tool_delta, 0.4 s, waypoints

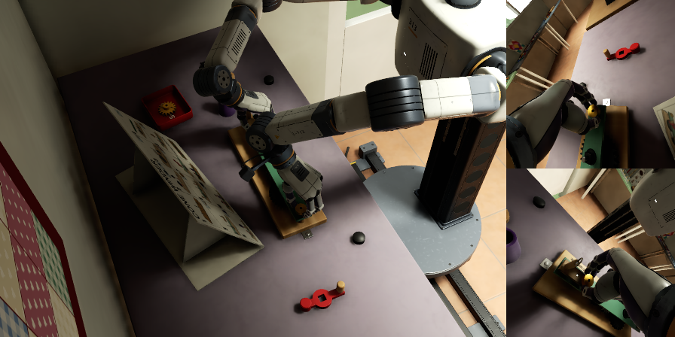R -63 1171 1029, 2 99 -15, 90 5 43, 22, tips 15 27 124, 24 64 125, 7 64 126, -10 40 66, -21 39 60. L 43 1181 774, 0 100 0, -81 0 58, 22, tips 15 -27 124, 24 -65 126, 6 -64 125, -10 -40 66, -22 -40 59. Base. Camera 1252, -5 80 60, 100 6 0

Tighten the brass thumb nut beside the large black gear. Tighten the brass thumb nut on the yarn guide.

R500500500503501520482t502521494i499491497m499489496r500500497l500500497 L500501501500500521482t502480494i498511497m499509496r500500497l501500497 B500500500
